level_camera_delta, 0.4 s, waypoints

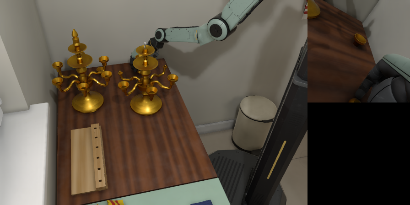R -74 988 1340, -1 100 1, -96 -1 29, 19, tips 20 29 149, 20 82 150, 8 52 89, -13 48 80. Base. Camera 1009, 0 68 74, 100 0 0

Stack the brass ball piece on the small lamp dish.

R500500500500500500481t500507500i501492500m500500500r500500499 B500500500
